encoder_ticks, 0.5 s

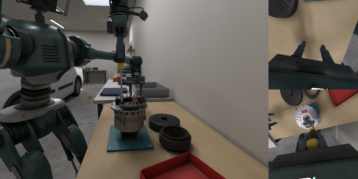R joints 127 19 -106 92 -55 86 49, 422 -37 358, 0 2 -100, 32 -95 -2, 29. L joints 84 61 -93 114 -96 84 -33, 409 267 132, -1 0 -100, -100 -8 1, 52. Torso joints 402. Base. Camera 595 -518 327, -24 95 -19, 97 24 0
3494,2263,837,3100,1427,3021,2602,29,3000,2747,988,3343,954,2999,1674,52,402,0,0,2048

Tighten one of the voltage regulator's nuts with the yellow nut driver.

3591,2228,703,3108,1534,2932,3267,0,3001,2746,988,3342,955,3000,1674,52,401,0,0,2048
